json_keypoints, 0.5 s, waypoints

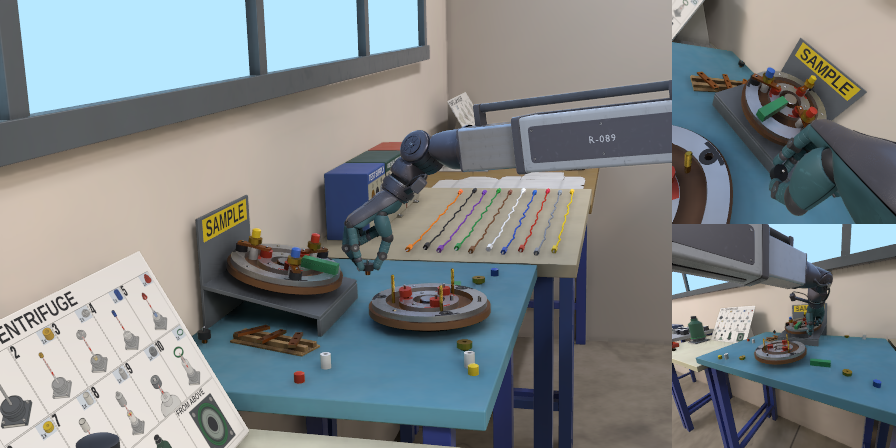R 670 -174 929, -2 8 -100, 97 25 0, 15, tips 15 31 122, 24 60 122, 7 61 122, -8 29 64, -17 31 57. Base. Camera 249 1480 1369, 27 -94 -21, -96 -27 -4
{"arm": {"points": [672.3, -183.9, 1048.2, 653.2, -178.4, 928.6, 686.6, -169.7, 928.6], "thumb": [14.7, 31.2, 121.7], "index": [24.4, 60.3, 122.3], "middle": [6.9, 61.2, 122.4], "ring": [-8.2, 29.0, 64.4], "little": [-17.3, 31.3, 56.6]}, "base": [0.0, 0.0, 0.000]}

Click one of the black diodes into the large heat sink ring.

{"arm": {"points": [638.1, -106.4, 1042.5, 622.3, -103.7, 923.2, 638.0, -91.4, 923.0], "thumb": [16.3, 47.5, 116.1], "index": [22.4, 50.8, 119.5], "middle": [5.9, 53.5, 119.4], "ring": [-8.6, 29.3, 63.3], "little": [-16.2, 31.1, 57.6]}}
